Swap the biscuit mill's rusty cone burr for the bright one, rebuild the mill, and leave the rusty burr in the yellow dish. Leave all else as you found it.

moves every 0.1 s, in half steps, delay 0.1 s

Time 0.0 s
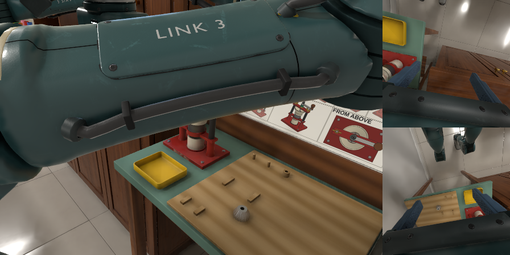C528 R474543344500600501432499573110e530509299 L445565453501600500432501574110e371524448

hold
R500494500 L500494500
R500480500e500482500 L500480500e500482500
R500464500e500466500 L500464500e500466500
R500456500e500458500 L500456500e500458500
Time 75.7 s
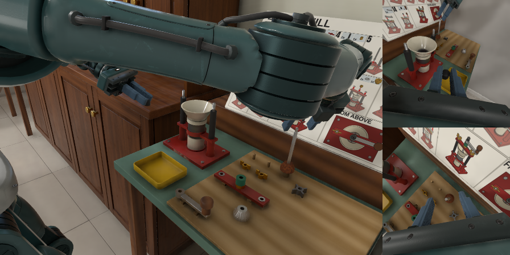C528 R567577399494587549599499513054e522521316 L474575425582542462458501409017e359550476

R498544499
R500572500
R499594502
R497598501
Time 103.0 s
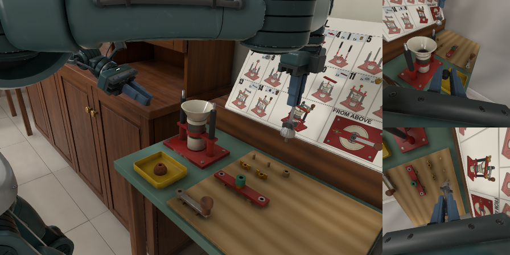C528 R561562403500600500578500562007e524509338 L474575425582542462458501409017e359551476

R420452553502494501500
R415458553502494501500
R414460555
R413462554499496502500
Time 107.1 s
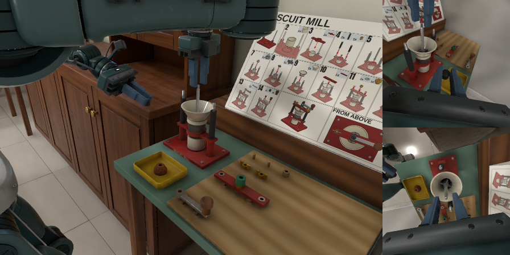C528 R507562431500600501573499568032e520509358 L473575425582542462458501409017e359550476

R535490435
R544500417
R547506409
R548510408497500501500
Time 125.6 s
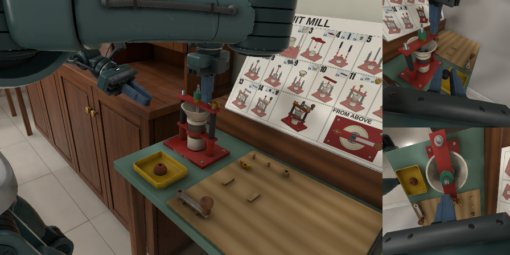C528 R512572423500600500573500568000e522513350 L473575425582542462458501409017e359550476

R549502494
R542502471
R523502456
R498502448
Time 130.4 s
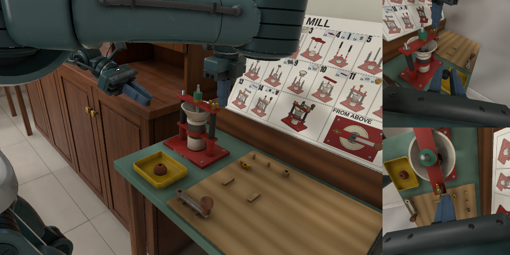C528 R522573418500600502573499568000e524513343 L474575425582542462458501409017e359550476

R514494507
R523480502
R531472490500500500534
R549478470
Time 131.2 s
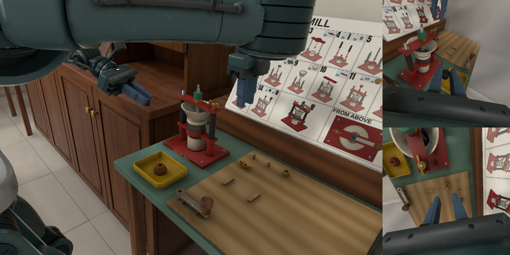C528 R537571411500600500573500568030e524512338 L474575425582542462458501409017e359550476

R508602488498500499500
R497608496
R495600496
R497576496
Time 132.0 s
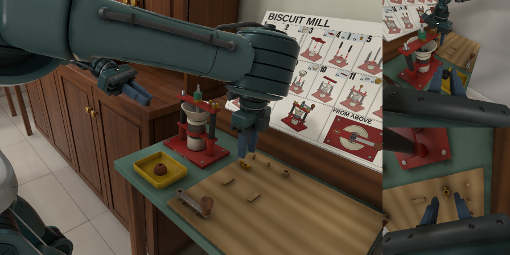C528 R540604407500600499573500568034e522526339 L474575425582542462458501409017e359550476

hold
R500502500
R500512500
R503524499
R501536498
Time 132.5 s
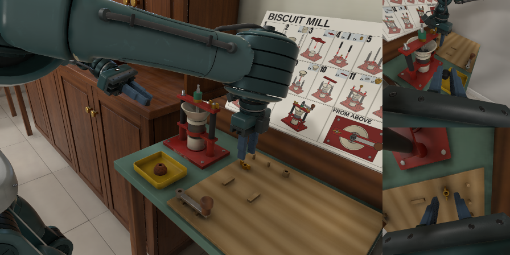C528 R541605407500600500574500568034e522526339 L474575425582542462458501409017e359550476

R499538497
R501532498
R501524498
R500514500
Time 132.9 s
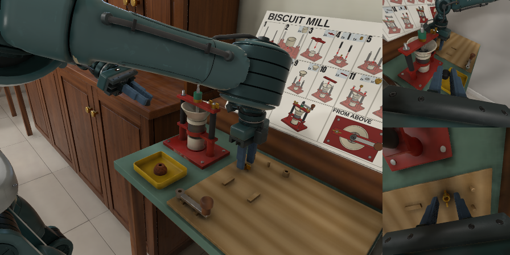C528 R541613407500600499574500568034e521530341 L474575425582542462458501409017e359550476

hold
hold
R500500500500500500466
hold
hold
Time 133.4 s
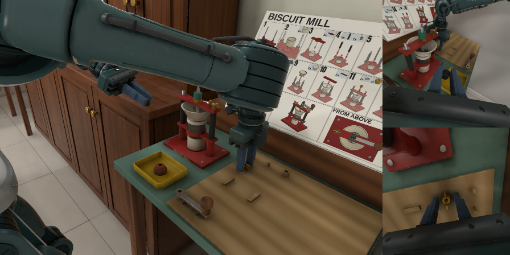C528 R541614407500600499574500568033e521531341 L474575425582542462458501409017e359550476

hold
hold
hold
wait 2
R500480500e505486498
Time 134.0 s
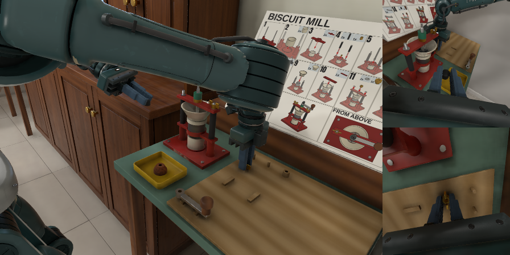C528 R541614407500600499574500568015e521531341 L474575425582542462458501409017e359550476

R500458500e509474491
R500432500e510462483
R500414500e510460483
R501402503
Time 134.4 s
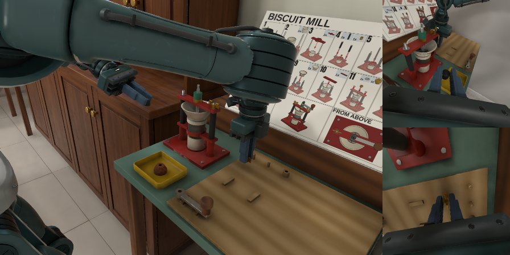C528 R541606407500600500573500568015e523526339 L474575425582542462458501409017e359550476

R501398503
R499396506
R492400512
R483406527
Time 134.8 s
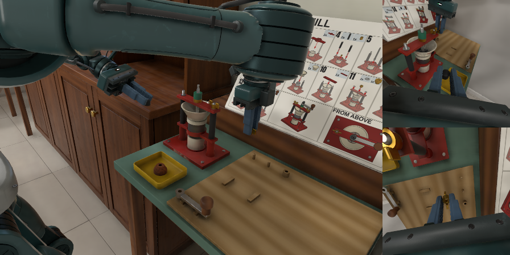C528 R541584407500600500573500568015e524517336 L474575425582542462458501409017e359550476

R471416542
R457436557502498501500
R443458570
R436476576500498500500
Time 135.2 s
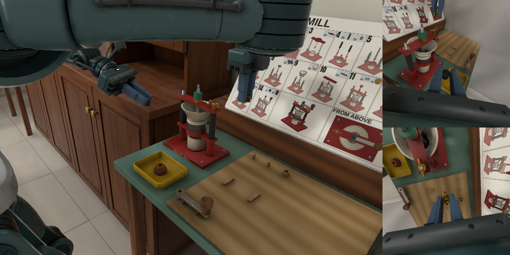C528 R534566415500600500573500569015e524510342 L474575425582542462458501409017e359550476

R431486576500498500500
R429492575502498501500e478488574
R427494574502496501500e474488574
R423498565e473498567
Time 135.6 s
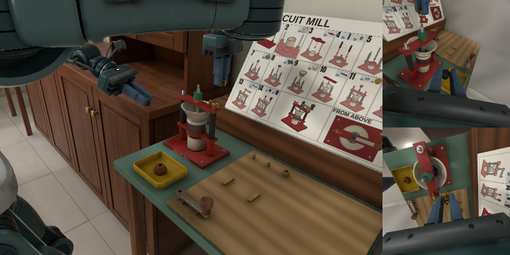C528 R519562432499600500572500570015e520508357 L474575425582542462458501409017e359550476

R416504551
R419512530500498500500
R430520513
R455528501502498501500
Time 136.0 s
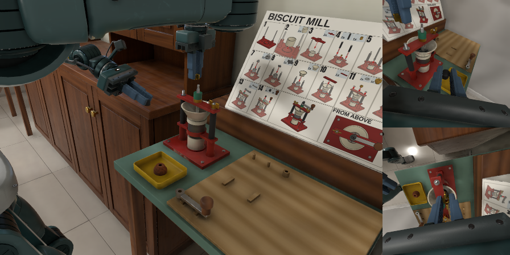C528 R504562442499600500570500571015e515508369 L474575425582542462458501409017e359550476

R480528500
R494518499
R498506499
hold
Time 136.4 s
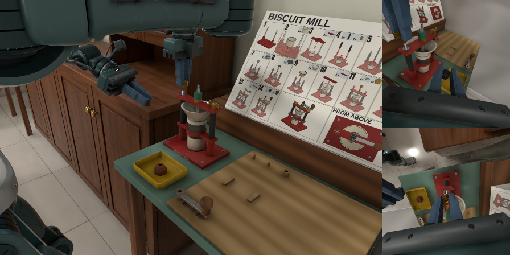C528 R496568443499600501570500572015e514511371 L474575425582542462458501409017e359550476

hold
R500510500
R500520500
R500522500
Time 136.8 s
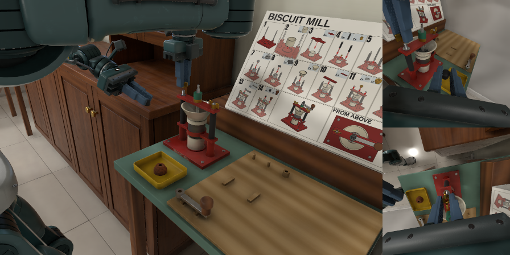C528 R496569443499600501570500572015e514511371 L474575425582542462458501409017e359550476

R500518500
R500516500
R498516499498500499500
hold
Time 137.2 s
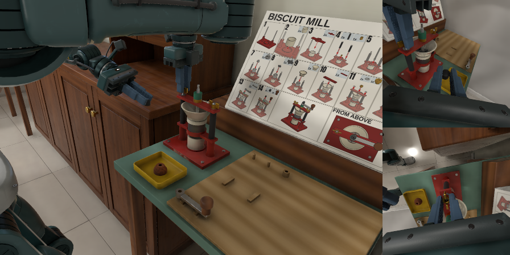C528 R496573443499600501570500572015e514513371 L474575425582542462458501409017e359550476

R498502499
hold
hold
R498502499500500500513
hold
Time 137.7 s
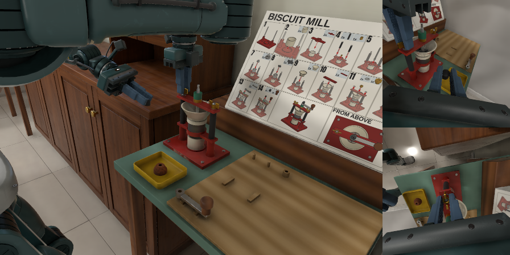C528 R496574443500600500570500572015e514514371 L474575425582542462458501409017e359550476

hold
hold
R504498495
R516494485500504500500
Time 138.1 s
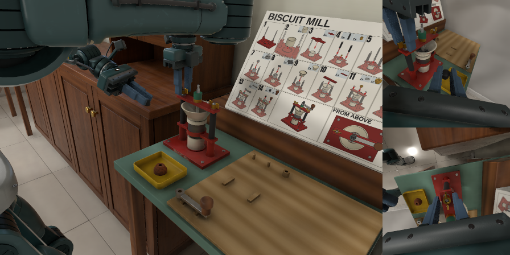C528 R496574443500600500570500572028e514514371 L474575425582542462458501409017e359550476

R525492479502506501500
R531490477502506501500
R527492486500504500472
R518494504
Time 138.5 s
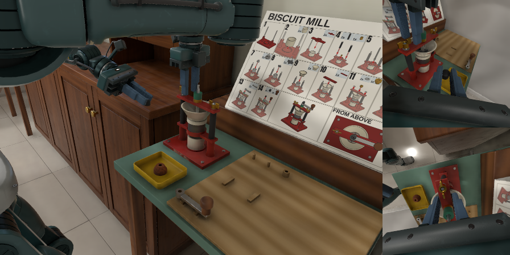C528 R501572439500600501573500569028e516513366 L474575425582542462458501409017e359550476

R513496515
R508498519
R504500515
hold
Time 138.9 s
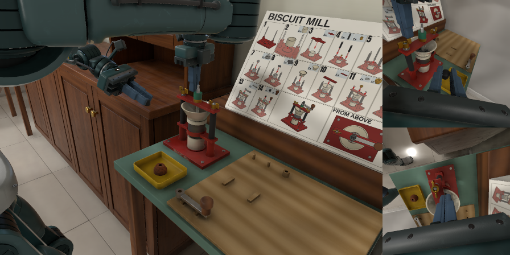C528 R504572442500600501573500569000e516513368 L474575425582542462458501409017e359550476

hold
hold
hold
R487500490
R472500480500502500500
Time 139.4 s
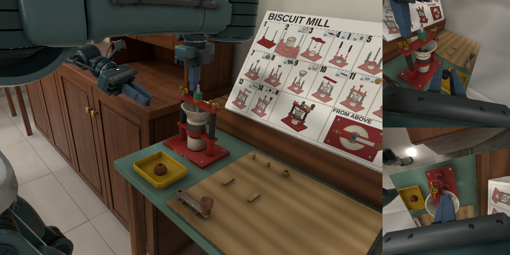C528 R504572442500600501573500569000e515513368 L474575425582542462458501409017e359550476

R459500479
R450500485
R449500505
R456500528
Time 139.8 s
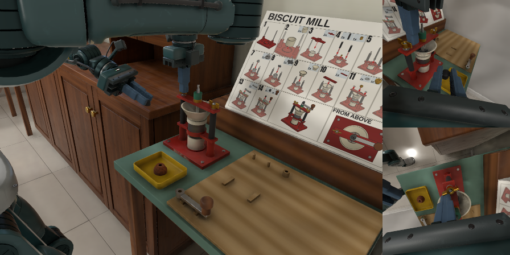C528 R495572438500600501574499568000e516513366 L474575425582542462458501409017e359550476

R476500546
R502500552
R530500539
R548500520
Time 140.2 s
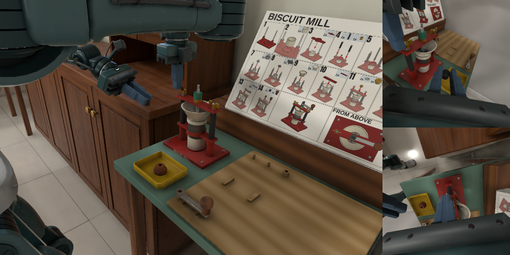C528 R492572447500600500573500568000e511513374 L473575425583542462458501409017e359550476

R550500493
R541500469
R520502454
R498502448
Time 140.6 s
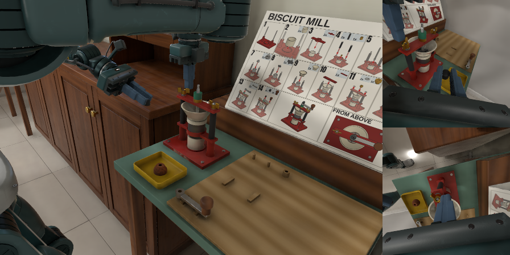C528 R500572446499600501573500568000e513513372 L473575425582542462458501409017e359550476

R470502460
R453500478
R448500507
R459500531
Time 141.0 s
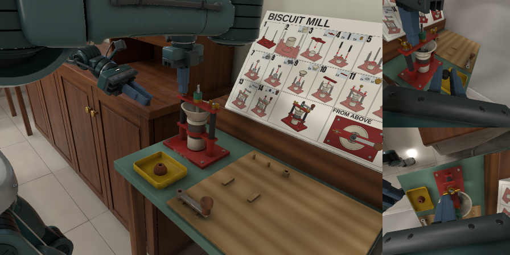C528 R495572438500600501574499568000e516513366 L474575425582542462458501409017e359550476

R480500548
R507500550
R534500536
R549500519
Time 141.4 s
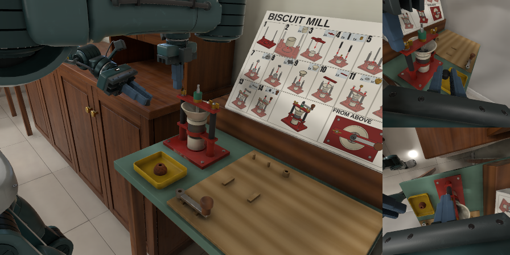C528 R491572446500600500573500568000e511514375 L473575425582542462458501409017e359550476

R549500490
R539502465
R519502451
R493502448
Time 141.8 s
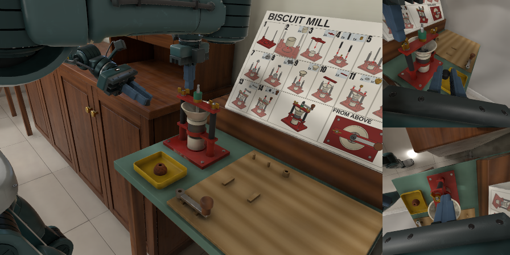C528 R501572444500600501573500568000e513514372 L473575425582542462458501409017e359550476

R466502464
R450500483
R449500509
R461500535
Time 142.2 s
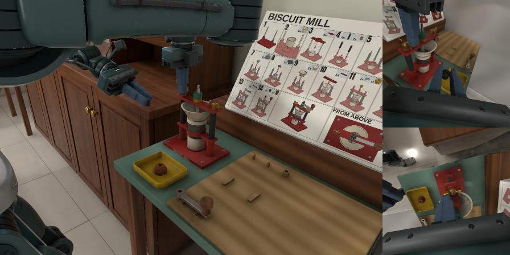C528 R495572438500600501574499568000e516514367 L474575425582542462458501409017e359550476

R483500550
R510500549
R535500534
R550500515
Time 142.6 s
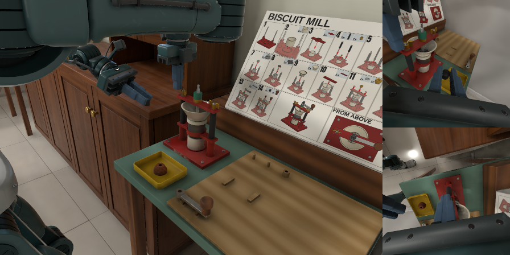C528 R492572447499600500573500568000e511514375 L473575425582542462458501409017e359550476

R549500485
R537502464
R514502451e527492453
R489502448 Le498502499
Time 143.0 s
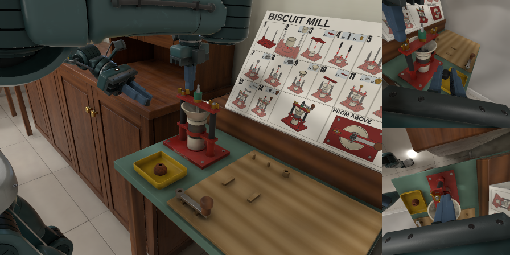C528 R500572445499600501573500568000e513514372 L473575425582542462458501409017e359550476

R463502465
R449502487
R450498516
R458498538
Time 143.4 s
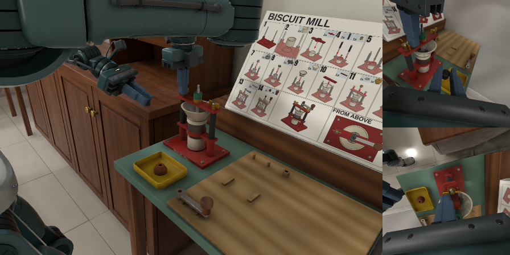C528 R494573438500600501574499568000e516514366 L474575425582542462458501409017e359550476

R485498550
R515500549
R536500530
R550500510
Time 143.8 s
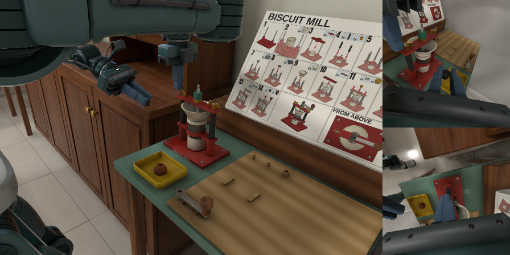C528 R492573447500600500573500568000e511514375 L473575425583542462458501409017e359550476

R548502483
R537502464
R522502464
R507502472
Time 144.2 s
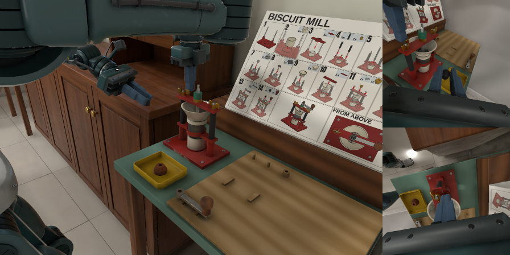C528 R502573444500600501573500568000e513514371 L473575425582542462458501409017e359550476

R495500482
R491500487
R490500489
R490500489
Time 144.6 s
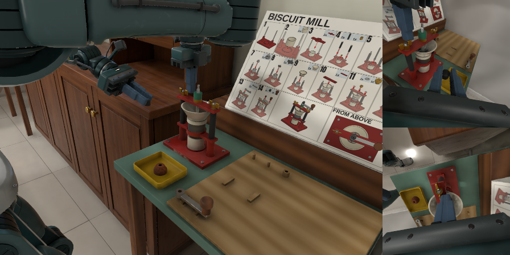C528 R501573441500600501574499568000e516514368 L474575425582542462458501409017e359550476

R489500490
hold
hold
R504498500
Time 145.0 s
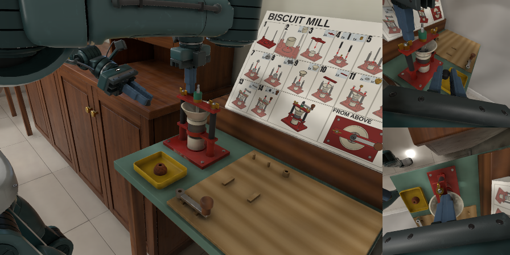C528 R501573441501600502574498567000e516514367 L474575425582542462458501409017e359550476

R514494509
R512478508
R505460504
R499442497
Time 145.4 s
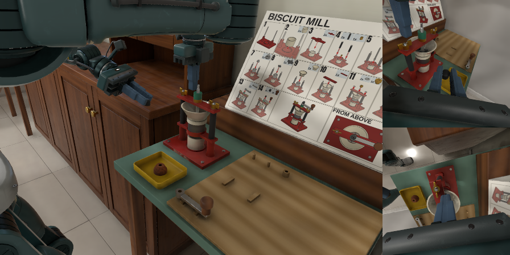C528 R503571442500600501573500568000e515513368 L474575425582542462458501409017e359550476

R498436486500500500536e507464486
R497454459e517470464
R496478429
R493494408
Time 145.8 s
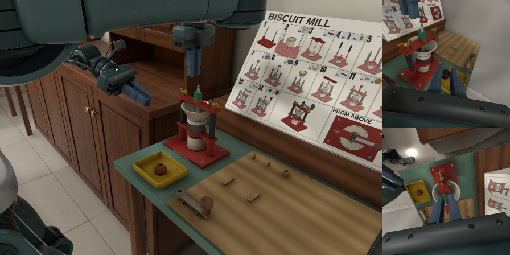C528 R503559436500600501573499568016e517506364 L473575425582542462458501409017e359550476

R491498398499500502500
R490502394
R492504395
R494512395
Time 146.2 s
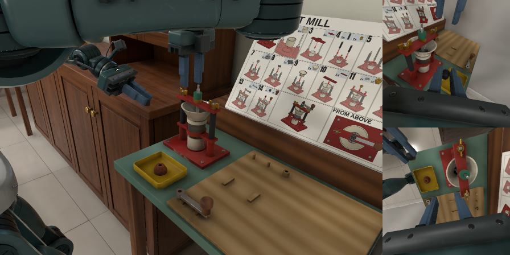C528 R501558414500600501573499568036e523506345 L474575425582542462458501409017e359550476

R494522395
R497536399497500501500
R500550407
R503566418
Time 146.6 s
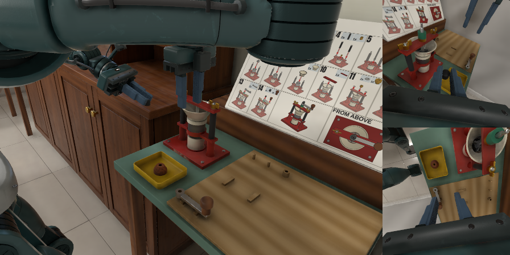C528 R500563394501600501573499568036e524509324 L474575425582542462458501409017e359550476

R507578428
R509586438
R509590444500498500500e482516449
R509588449
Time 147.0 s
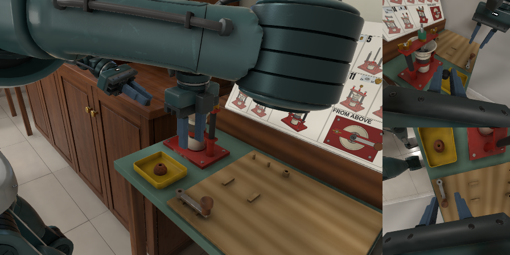C528 R502582377500600500573500568036e521515307 L474575425582542462458501409017e359550476

R509582453
R507562466
R506540478
R502518490
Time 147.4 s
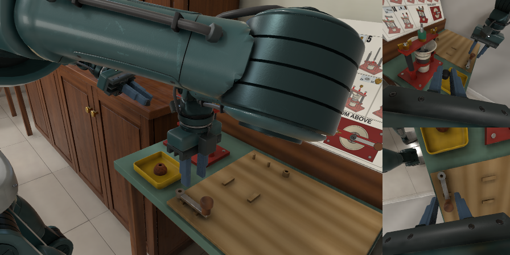C528 R504597369500600500573499568036e518518300 L474575425582542462458501409017e359550476

hold
R500500500
hold
R500502500
R500518500
R500536500
